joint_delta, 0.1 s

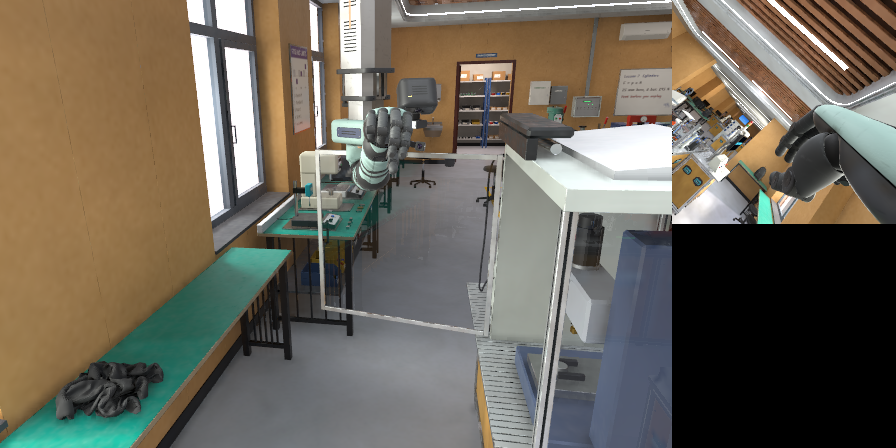R joints 47 95 29 1 -32 -11, 611 -654 1700, 47 -68 -56, 49 -33 81, 20, tips 15 29 124, 22 65 125, 5 65 125, -11 40 66, -27 37 60. Torso joints 464. Base. Camera 1057 -1261 1825, -66 69 -30, 73 69 -3

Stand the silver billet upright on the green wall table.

R500510485500505500499t500500500i500500500m500500500r500500500l500501500 T479
